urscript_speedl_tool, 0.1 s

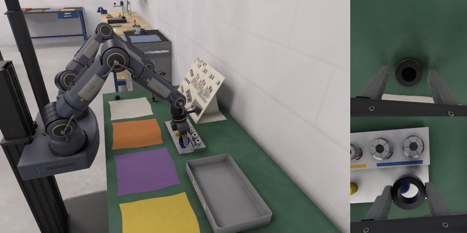R 41 677 923, 17 98 5, 28 0 -96, 49. L -135 707 1448, 12 99 5, 37 0 -93, 60. Base. Camera 1596, 0 51 86, 100 0 0

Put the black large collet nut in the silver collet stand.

speedl(in_tool([-0.002, -0.028, 0.019, 0.00, 0.00, 0.00]), a=5) # right
rq_move(163) # right
speedl(in_tool([-0.002, 0.000, 0.026, 0.00, 0.00, 0.00]), a=5) # left
rq_move(117) # left
set_base([0.000, 0.000, 0.00])
